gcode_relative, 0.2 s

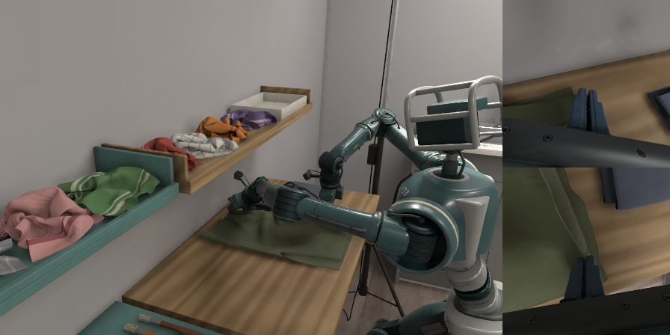R 394 -83 869, 4 -21 -98, 19 -96 22, 3. L 720 47 852, 76 -19 -63, -29 -96 -6, 3. Base. Camera -111 1175 1509, 52 -79 -33, -83 -55 1

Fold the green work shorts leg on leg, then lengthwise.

T1 G91 G1 X-0.8 Y8.4 Z20.1 A5.5 B1.0 C-0.3 S2.3
T2 G91 G1 X1.9 Y12.3 Z10.3 A0.1 B-0.5 C-1.3 S1.7
